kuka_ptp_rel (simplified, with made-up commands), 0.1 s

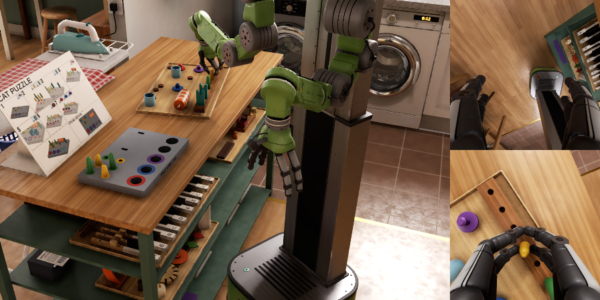R joints 97 -6 45 62 123 115 -60, -58 -636 64, -33 -7 -94, -21 98 0, 0, tips 18 -8 146, 18 5 146, -18 15 147, -18 -17 146. L joints 18 -32 94 56 74 -164 146, 424 309 226, 0 0 -100, 0 -100 0, 126, tips 18 74 147, 18 -74 147, -18 -74 147, -18 74 147. Torso joints 829. Base. Camera 1209 1157 1016, -51 -68 -53, -81 59 1

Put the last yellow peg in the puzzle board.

R: PTP_REL {A1 -0.03, A2 -0.30, A3 0.94, A4 0.18, A5 -0.67, A6 1.17, A7 -0.88}
R: GRIP(0.4)
